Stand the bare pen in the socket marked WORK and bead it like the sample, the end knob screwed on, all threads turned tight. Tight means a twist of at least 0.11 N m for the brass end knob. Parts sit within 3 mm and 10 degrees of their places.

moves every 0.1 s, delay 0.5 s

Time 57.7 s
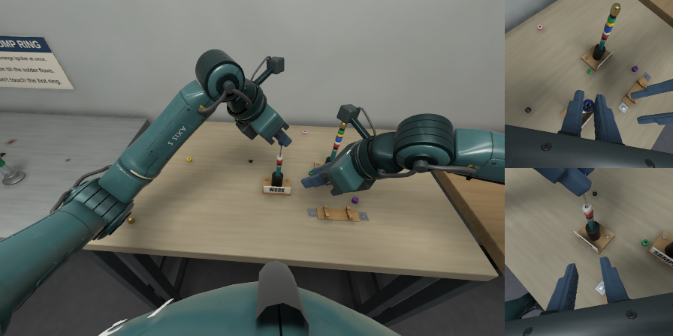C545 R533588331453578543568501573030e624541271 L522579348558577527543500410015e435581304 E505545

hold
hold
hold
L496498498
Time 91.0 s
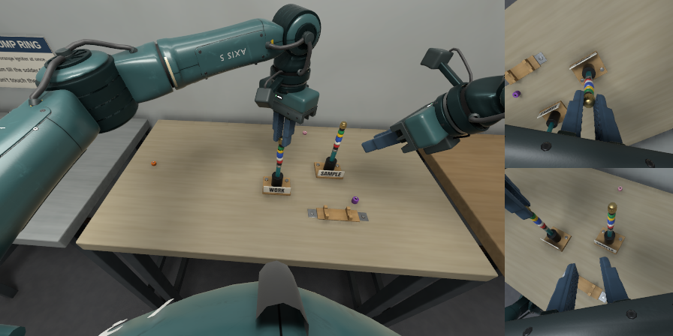C545 R560568335464579550581500558030e632533254 L520579346500600500443500582015e450533317 E505545

hold
hold
L500500500500492500500
L500500500500480500500
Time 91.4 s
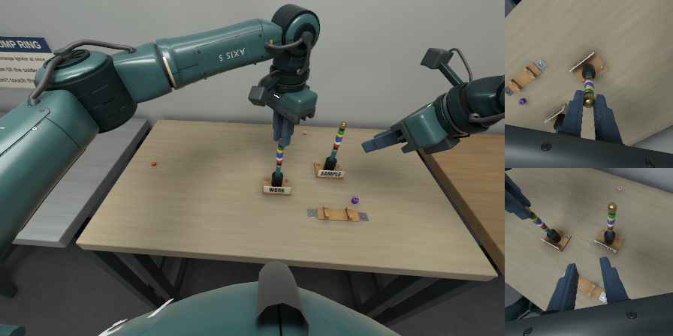C545 R560568335464579550581500558030e632533254 L520579346500600500445500584016e450533317 E505545

L500500500500467500500
L500500500500456500500
L500500500500450499500
L500500500500447499500
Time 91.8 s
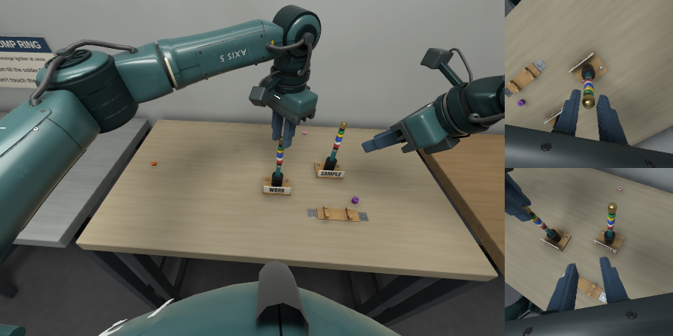C545 R560568335464579550581500558030e632533254 L520579346500600500442500581023e451533317 E505545

L500500500499447500500
L501500500499447500500
L501500500500447500500
L500499500500447500500
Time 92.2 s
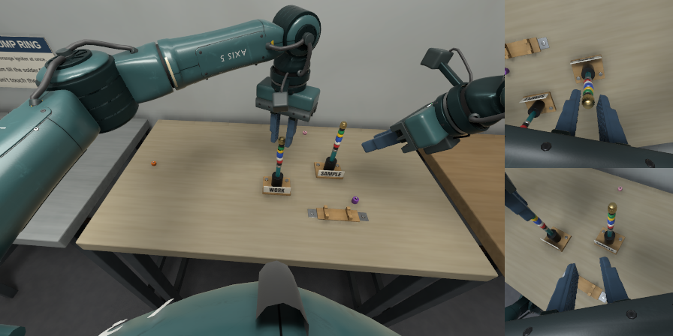C545 R560568335464579550581500558030e632533254 L520579346500600500406500535023e450533317 E505545

L499499500500447500500
L500500500500447500500
L500500500500447500500
L500500500500447500500
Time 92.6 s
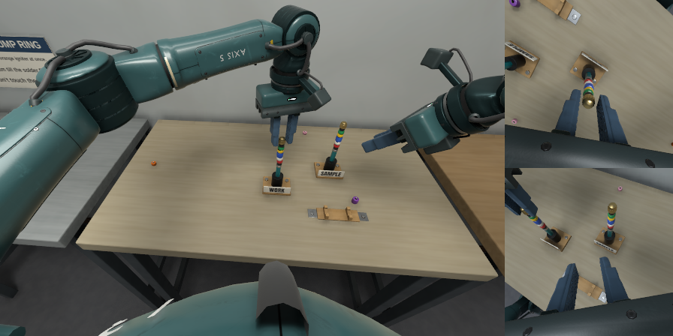C545 R560568335464579550581500558030e632533254 L520579346501600499409500458023e450533317 E505545

L500500501500447500500
L500500500500447500500e499504500
L501500500500447500500
L500500500500447500500
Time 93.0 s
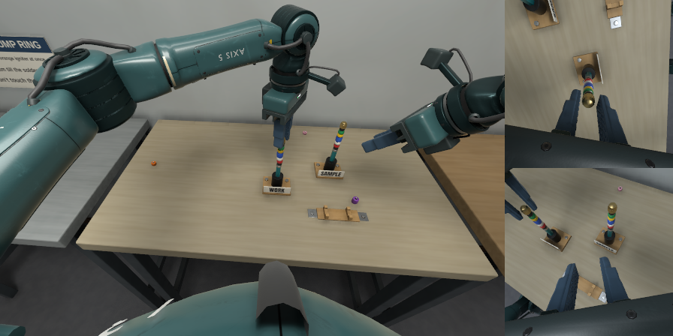C545 R560568335464579550581500558030e632533254 L520579346501600500465500407023e450533317 E505545

L500500500500447500500
L500500500500447500500
L500500500500447500500
L500500500500447500500
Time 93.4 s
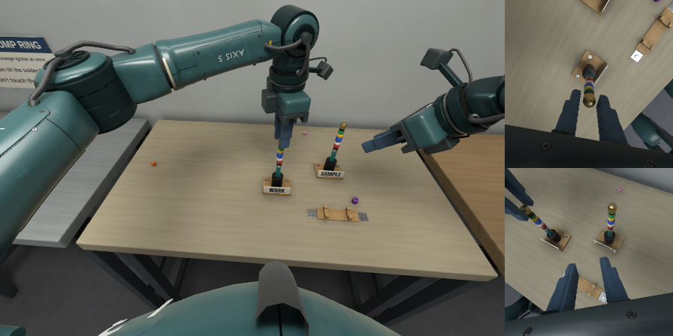C545 R560569335464579550581500558030e632533254 L520579346501600500540500409023e450534317 E505545

L500500500500447500500
L500500500500447500500
L500500500500447500500
L500500500500447499500
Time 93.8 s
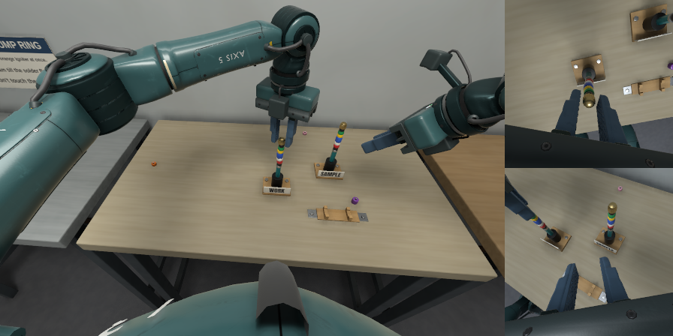C545 R560569335464579550581500558030e632533254 L520579346501600501593500464023e450534317 E505545

L500500500500452499500
L499500500499460500500
L500500500499473500500
L500500500500488500500
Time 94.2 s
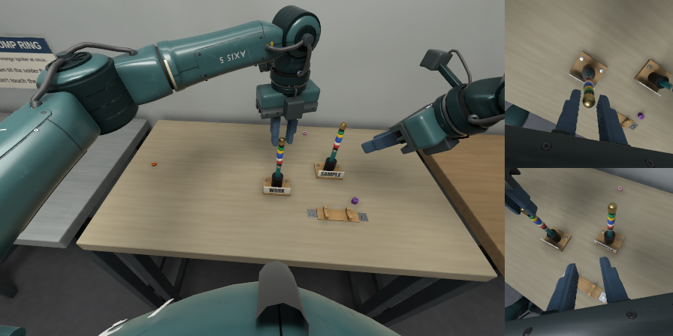C545 R560569335464579550581500558030e632533254 L520579346500600501592499539023e450534317 E505545

L500500500500497500500
hold
L500500500500500500477
hold
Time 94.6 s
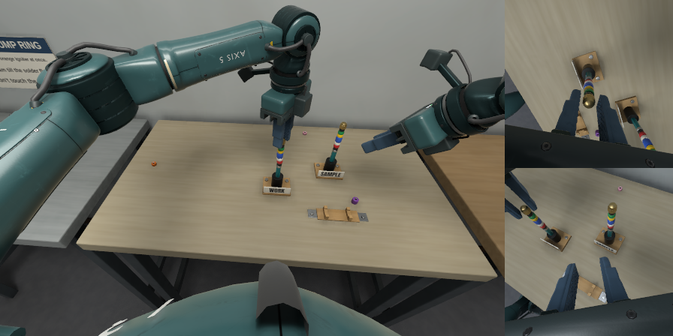C545 R560569335464579550581500558030e632533254 L520579346500600500555499584023e450534317 E505545

hold
hold
L500500500500507500500
L500500500500520500500
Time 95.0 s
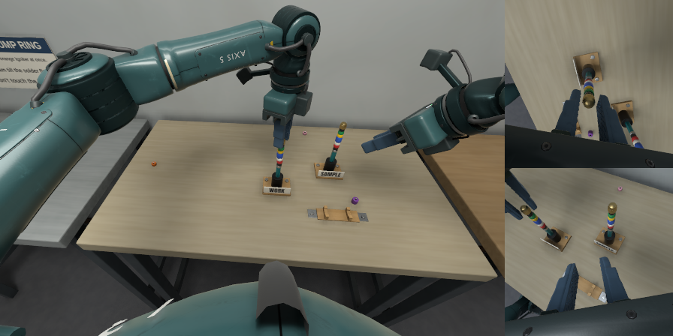C545 R560569335464579550581500558030e632533254 L520579346500600501553499585018e450534317 E505545

L500500500500533500500
L500500500500544500500
L500500500500551500500
L500500500501553500500
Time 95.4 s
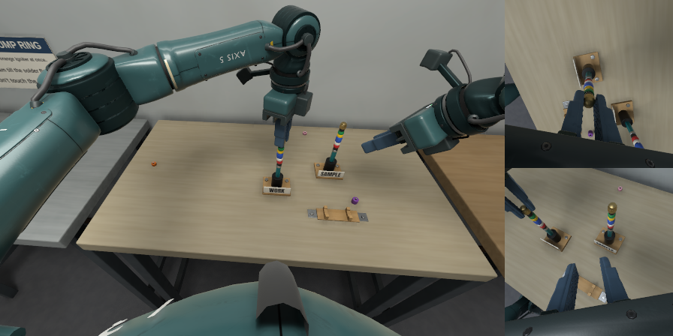C545 R560569335464579550581500558030e632533254 L520579346500600501556499583015e450534317 E505545

L500500500501552500500
L500500500500552500500
L500500500500553500500
L500500500500554500500
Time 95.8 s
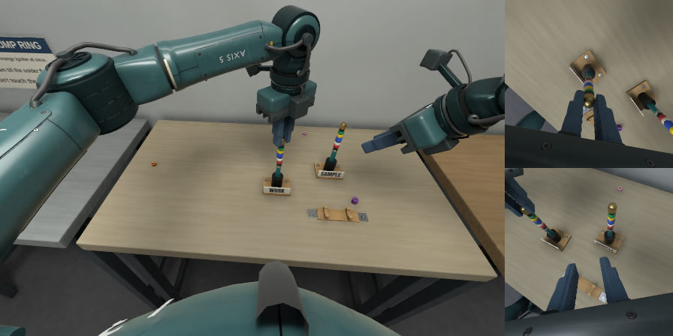C545 R560569335464579550581500558030e632533254 L520579346501600500593499537015e450534317 E505545

L500500500500553500500
L500500500501553500500
L500500500501553500500
L500500500500553500500
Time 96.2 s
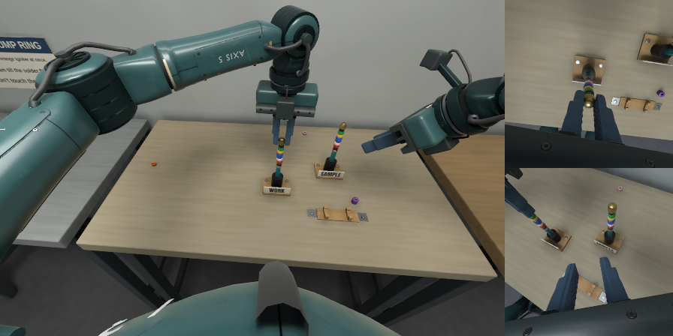C545 R560569335464579550581500558030e632533254 L520579346501600500592499462015e450534317 E505545

L500500500500552500500
L500500500500553500500
L500500500500553500500
L500500500501553500500
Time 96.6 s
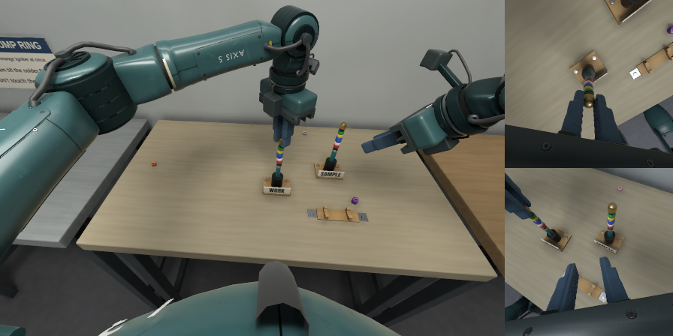C545 R560569335464579550581500558030e632533254 L520579346501600500538500408015e450534317 E505545

L500500500501553500500
L499500500500553500500
L500500500500553500500
L500500500500553500500
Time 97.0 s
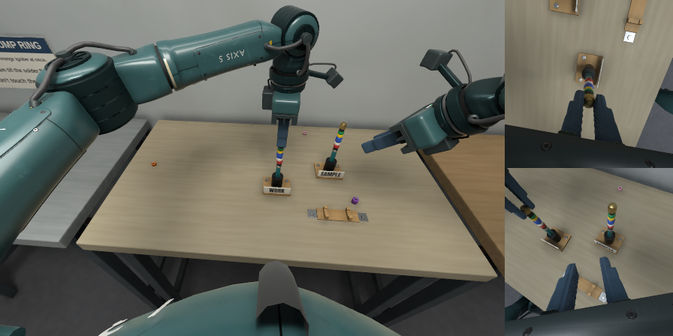C545 R560569335464579550581500558030e632533254 L520579346501600499463500407015e450534317 E505545

L500500500500553500500
L500500500500552500500
L500500500500552500500
L500500500500553500500
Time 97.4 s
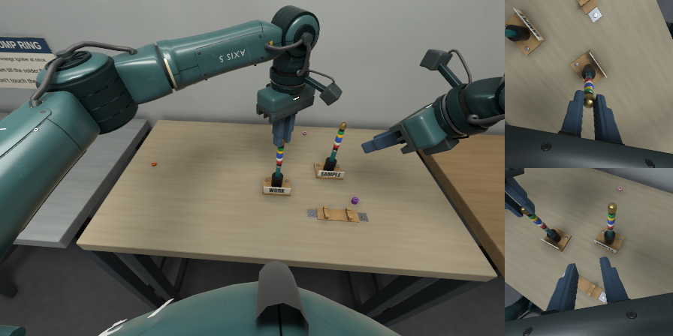C545 R560569335464579550581500558030e632533254 L520579346501600499408500460015e450534317 E505545

L500500500500549500500
L500500500500540500500
L500500500500527500500
L500500500500513500500
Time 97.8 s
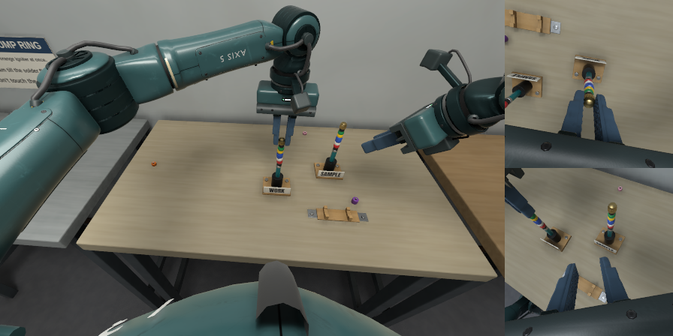C545 R560569335464579550581500558030e632533254 L520579346500600499406500535015e451533317 E505545

hold
hold
L500500500500500500510
L500500500500500500508
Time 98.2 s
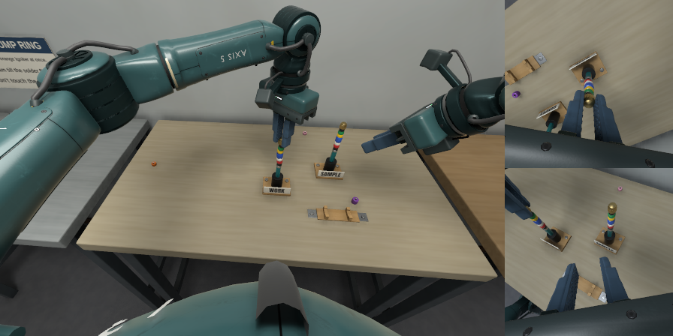C545 R560569335464579550581500558030e632533254 L520579346500600500441500581015e451533317 E505545

hold
hold
L500500500500497500500
L500500500500487500500
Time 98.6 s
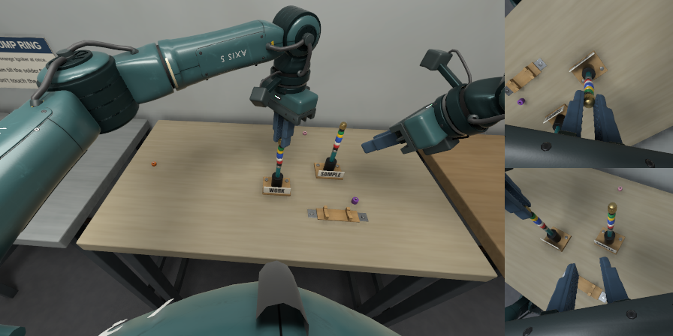C545 R560569335464579550581500558030e632533254 L520579346500600500444500583021e451533317 E505545

L500500500500474500500
L500500500501461500500
L500500500501452500500
L500499500500448500500
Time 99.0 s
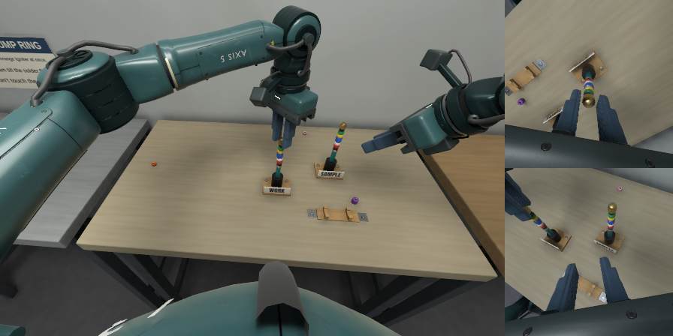C545 R560569335464579550581500558030e632533254 L520579346500600500443500582023e451533317 E505545

L500499500500447500500
L500500500500447500500
L500500500500447500500
L500500500500447500500
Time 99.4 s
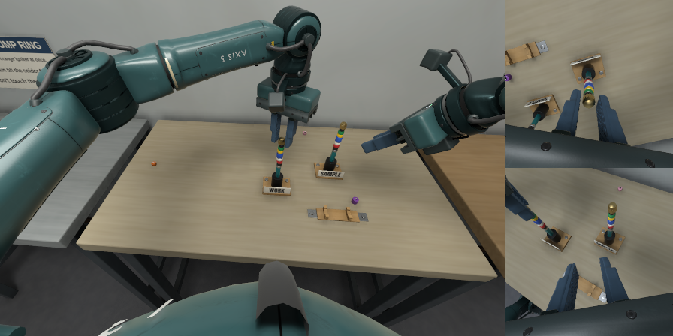C545 R560569335464579550581500558030e632533254 L520579346500600500409499542023e451533317 E505545

L500500500500447500500
L500500500501448500500
L499500500501447500500
L499500500500447500500e499504500
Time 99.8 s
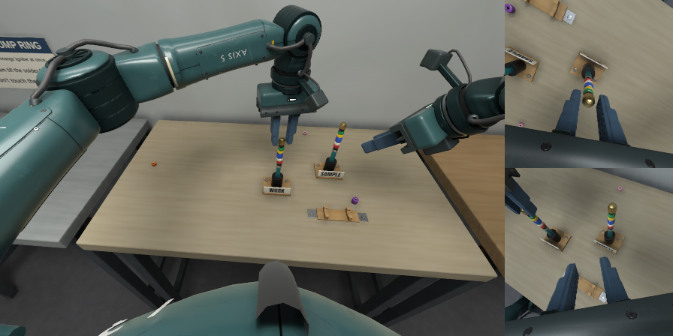C545 R560569335464579550581500558030e632533254 L520579346499600500406499466023e451533317 E505545

L500500500500447500500
L501501500500447500500
L500500500500447500500
L500500500500448500500
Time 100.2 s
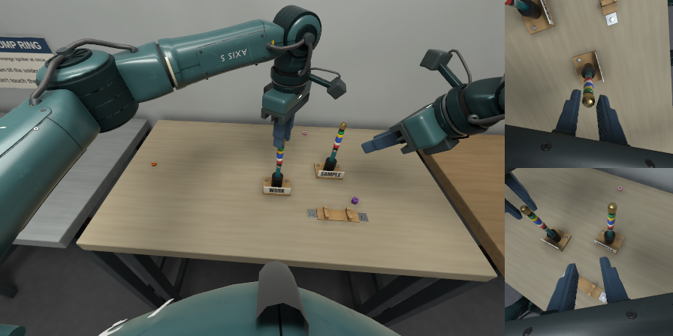C545 R560569335464579550581500558030e632533254 L520579346499600500456500410023e451533317 E505545

L500500500500447500500
L500500500500447500500
L500500500500447500500
L500500500500447501500
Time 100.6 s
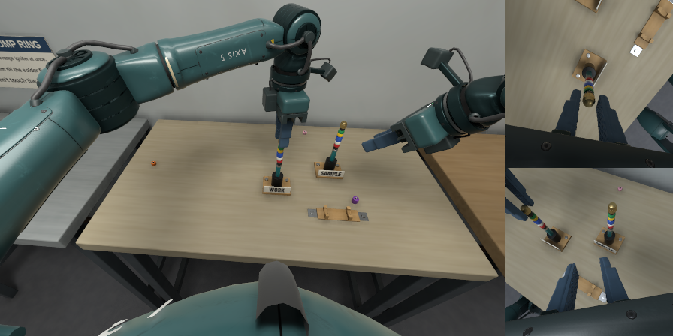C545 R560568335464579550581500558030e632533254 L520579346500600500532500405023e451533317 E505545

L500500500500447501500
L500500500501447500500
L500500500501448500500
L500500500500447500500
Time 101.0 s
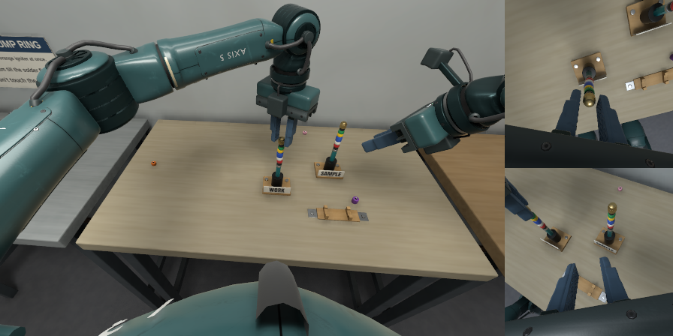C545 R560568335464579550581500558030e632533254 L520579346500600499589500455023e451533317 E505545

L500500500500449500500
L500500500500456500500
L500500500500465500500
L500500500500480500500
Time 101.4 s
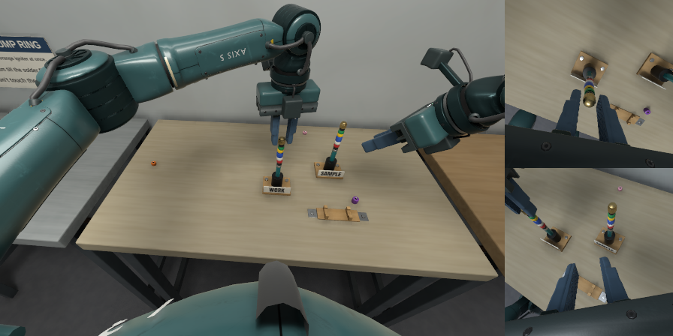C545 R560568335464579550581500558030e632533254 L520579346500600500595500531023e450533317 E505545

hold
hold
L500500500500500500478
hold
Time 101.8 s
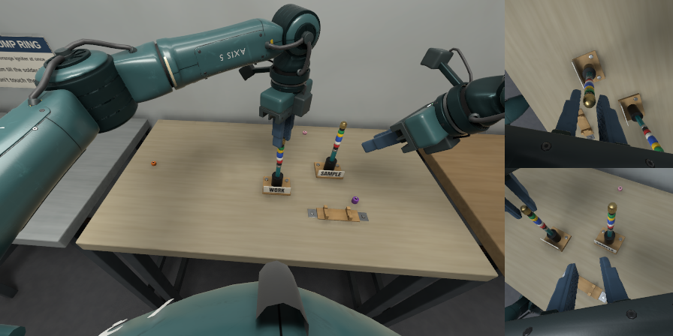C545 R560568335464579550581500558030e632533254 L520579346500600500557500582023e450533317 E505545

hold
hold
L500500500500503500500
L500500500500513500500
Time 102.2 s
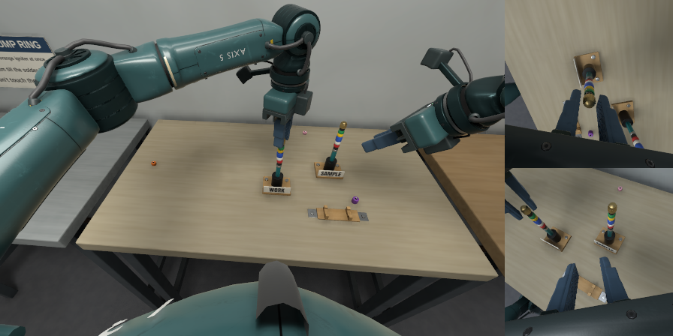C545 R560568335464579550581500558030e632533254 L520579346500600500552500585023e450533317 E505545

L500500500500526500500
L500500500500539500500
L500500500500548500500
L500500500500552500500
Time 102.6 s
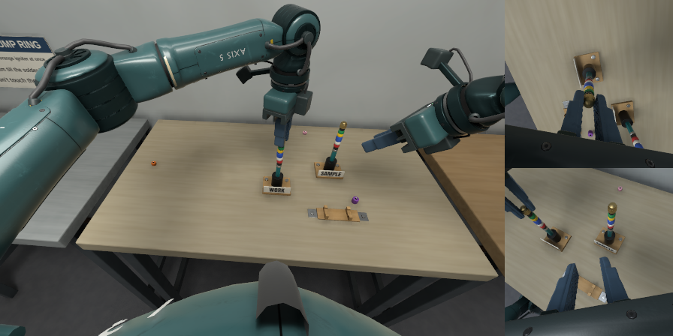C545 R560568335464579550581500558030e632533254 L520579346500600500553500585015e450533317 E505545

L500500500499553500500
L500500500499553500500
L500500500500553500500
L500500499500553500500
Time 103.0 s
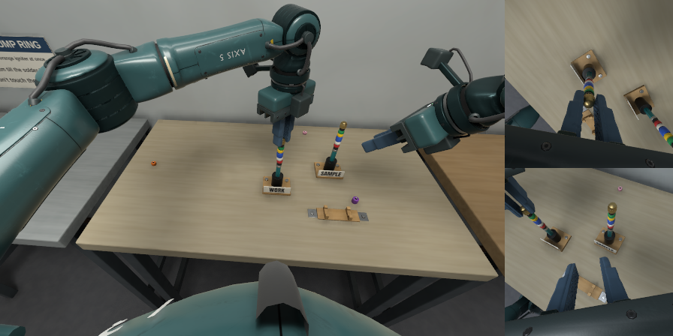C545 R560568335464579550581500558030e632533254 L520579346500600500588500547015e450533317 E505545

L500500500500553500500
L500500500499553500500
L499500500499553500500
L499500500500553500500
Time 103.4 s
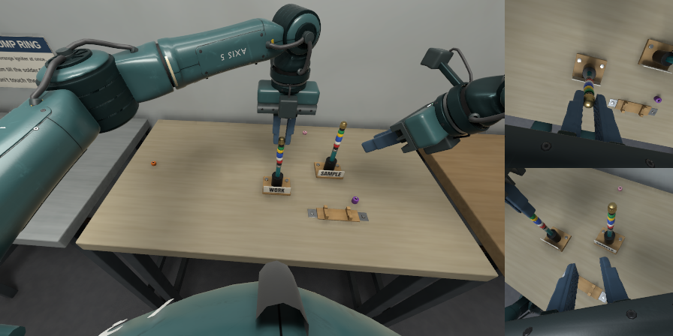C545 R560568335464579550581500558030e632533254 L520579346500600500596500471015e451533317 E505545

L500500500500553500500
L500500500499552500500
L500500500499553500500
L500499500499553500500
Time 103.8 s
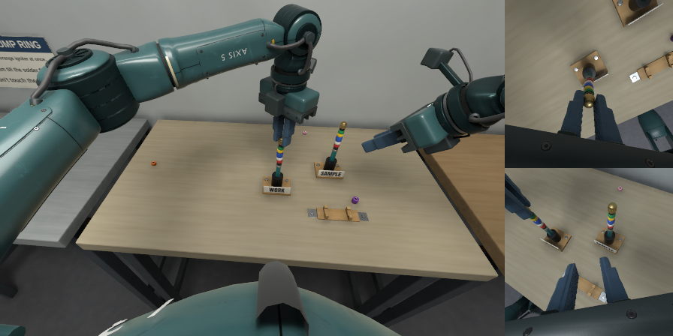C545 R560568335464579550581500558030e632533254 L520579346499600500548500412015e451533317 E505545

L499499499500553500500
L499499499500553500500
L500499500499553500500
L500499500499553500500
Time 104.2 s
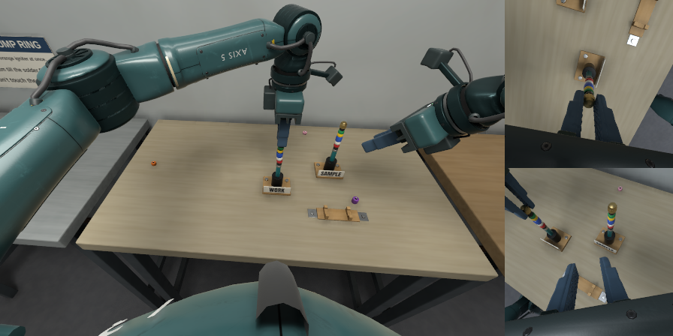C545 R560568335464579550581500558030e632533254 L520579346499600500473500404015e451533317 E505545

L500500500500553500500
L500500500500552500500
L500500500500552500500
L500499500500553500500
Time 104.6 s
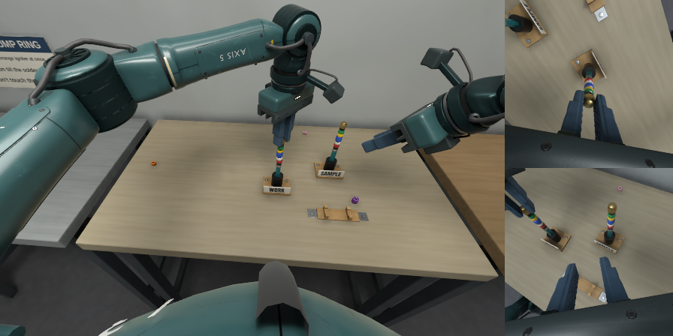C545 R560568335464579550581500558030e632533254 L520579346500600500413500451015e451533317 E505545

L500499500500552500500
L500499500500545501500
L500499500500534501500
L500499500500520500500
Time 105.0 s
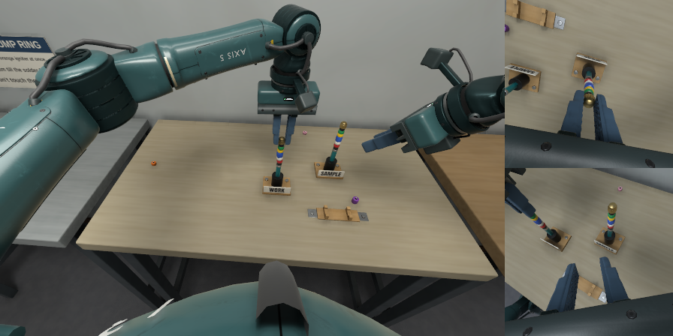C545 R560568335464579550581500558030e632533254 L520579346500600500403500525015e450533317 E505545

hold
hold
hold
hold
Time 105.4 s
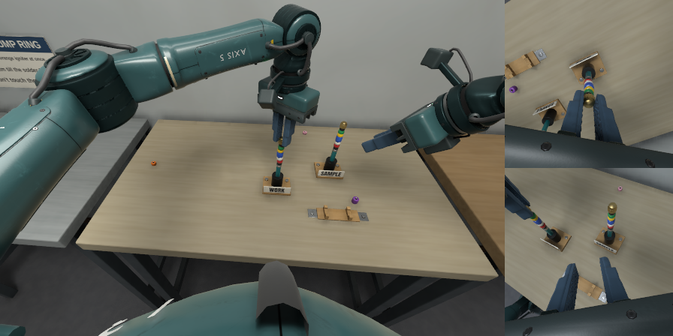C545 R560568335464579550581500558030e632533254 L520579346500600500438500579015e451533317 E505545

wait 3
L500499500500500500510
L500499500500500500508
hold
hold
L500500500500493500500
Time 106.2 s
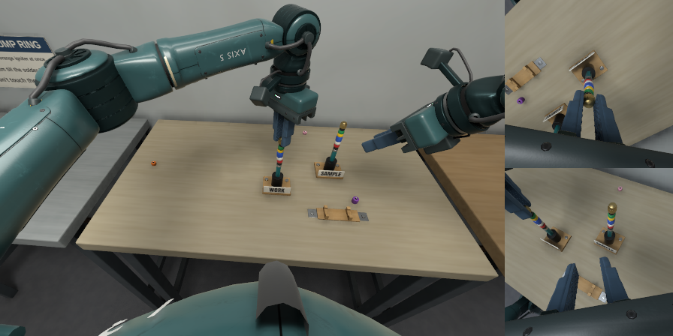C545 R560568335464579550581500558030e632533254 L520579346500600500443500582015e450533317 E505545

L500500499500481500500
L500500499500467500500
L500500500500456500500
L500500501500450500500
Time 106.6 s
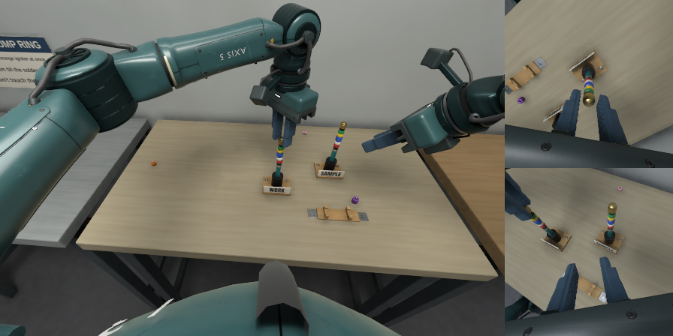C545 R560568335464579550581500558030e632533254 L520578346500600500443500582023e451533317 E505545

L500500500500447500500
L500500500500447500500
L500500500500447500500
L500500500500447500500
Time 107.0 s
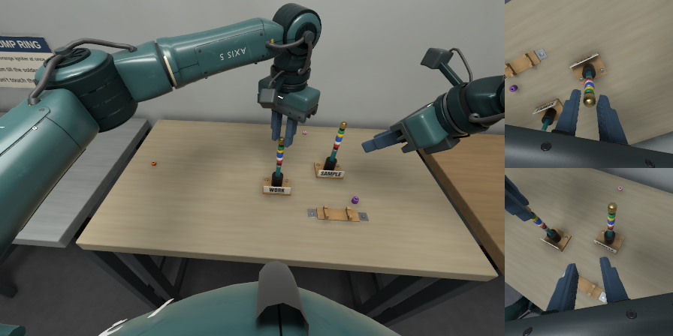C545 R560568335464579550581500558030e632533254 L520578346500600500419500558023e451533317 E505545

L500500500500447500500
L500500500500447499500
L500500500500448499500
L500500500500448500500e500504500
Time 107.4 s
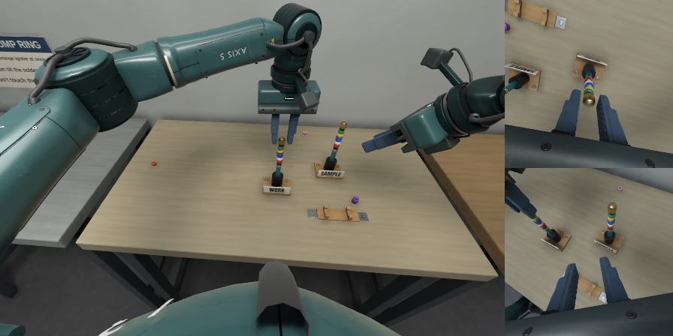C545 R560568335464579550581500558030e632533254 L520578346500600500401500485023e451532317 E505545

L500500500500447500500
L500500500500447500500
L500500500500447500500
L500500500500447500500
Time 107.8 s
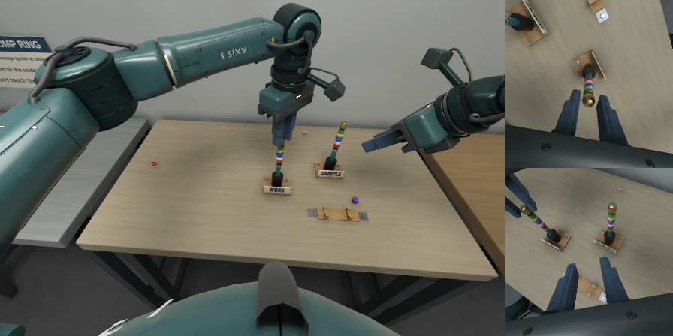C545 R560568335464579550581500558030e632533254 L520578346500600500440500420023e450532317 E505545

L500500500500447500500
L500500500500447500500
L500500500500448500500
L500500500500448500500
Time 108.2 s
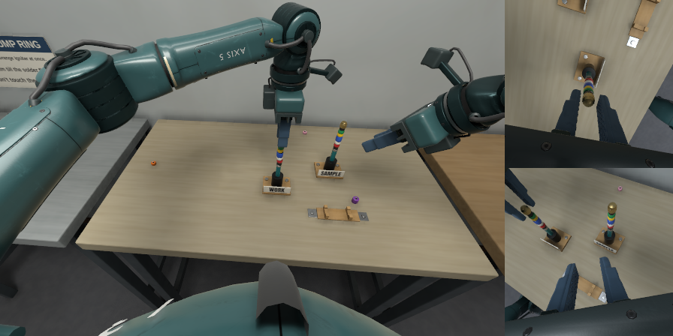C545 R560568335464579550581500558030e632533254 L520578346500600500513500401023e450533317 E505545

L500500500500447500500
L500500500500447500500
L500500500500447500500
L500500500500447500500
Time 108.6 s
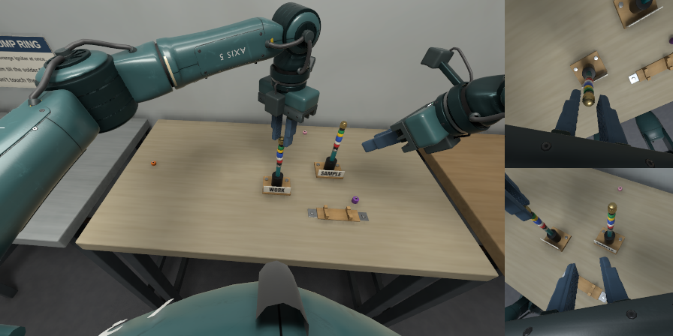C545 R560568335464579550581500558030e632533254 L520578346500600500579500438023e450533317 E505545

L500500500500448500500
L500500500500452500500
L500500500500460500500
L500500500500473500500
